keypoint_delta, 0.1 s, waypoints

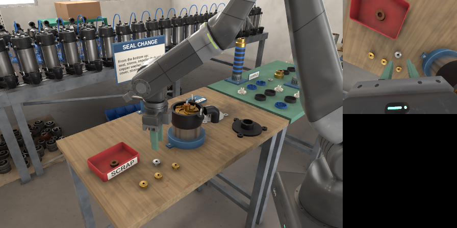R -48 447 626, 0 100 0, 25 0 97, 37. Camera 534, 0 49 87, 100 1 0

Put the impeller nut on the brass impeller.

R496544497500500498500500498
